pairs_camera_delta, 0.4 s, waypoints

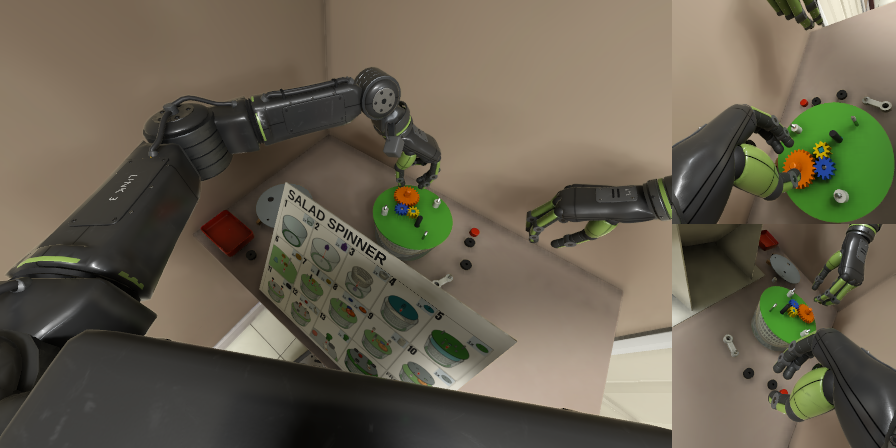R 398 27 464, 0 56 83, -87 -41 28, 21, tips 15 29 125, 24 65 126, 7 65 125, -10 40 66, -21 40 59. L 172 -96 559, 1 55 83, -100 3 -1, 27, tips 15 -26 124, 24 -68 125, 6 -68 125, -10 -41 65, -22 -39 58. Base. Head 9 56. Camera 603, 0 -56 -83

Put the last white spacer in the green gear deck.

R: position x=+0 y=+0 z=+0 grip=+1 thumb thumb_x=+0 thumb_y=-1 thumb_z=+0 index index_x=+0 index_y=+0 index_z=+0 middle middle_x=+0 middle_y=+0 middle_z=+0 ring ring_x=+0 ring_y=+0 ring_z=+0 little little_x=+0 little_y=+0 little_z=+0 | L: position x=-116 y=+2 z=+4 rotation rx=+0.3 ry=+15.2 rz=+23.8 grip=+1 thumb thumb_x=+0 thumb_y=+1 thumb_z=+0 index index_x=+0 index_y=+0 index_z=+0 middle middle_x=+0 middle_y=-1 middle_z=+0 ring ring_x=+0 ring_y=+0 ring_z=+1 little little_x=+1 little_y=+0 little_z=+2 | base forward=+0 left=+0 turn_left=+0.0
